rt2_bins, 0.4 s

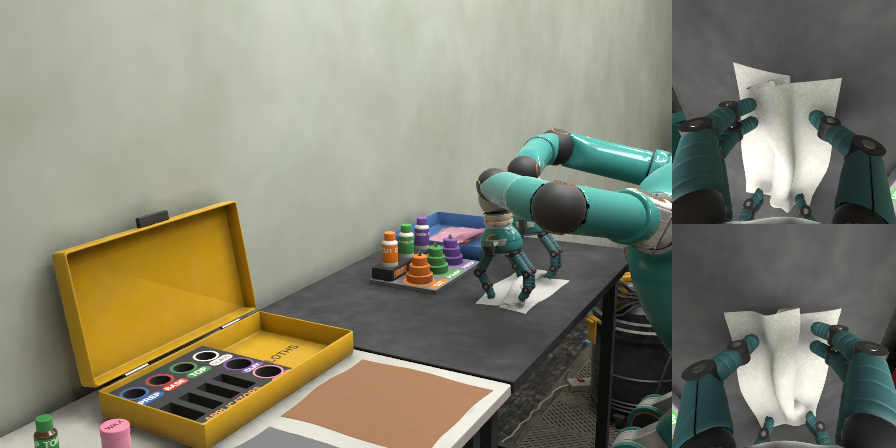R 342 153 22, -15 1 -99, -99 0 15, 57, tips 0 -37 145, 12 37 147, -12 37 146. L 341 326 22, -15 0 -99, 99 0 -15, 57, tips 0 37 145, 12 -38 146, -12 -37 146. Base. Camera -273 1893 597, 54 -81 -24, -83 -55 -3

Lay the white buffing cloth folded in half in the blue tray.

0 134 128 128 128 127 128 106 128 122 129 128 131 128 128 131 128 135 128 128 128 125 128 107 128 134 128 128 126 128 128 125 128 128 128 128
